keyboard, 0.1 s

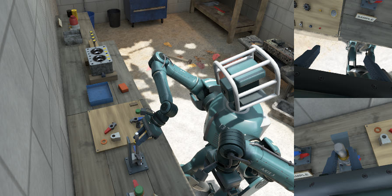R -45 856 706, -67 71 -23, -33 0 94, 27. L 212 688 383, 0 100 0, -29 0 96, 110. Base. Camera 1844, 0 65 76, 100 0 0

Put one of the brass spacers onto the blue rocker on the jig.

R> f20 x12
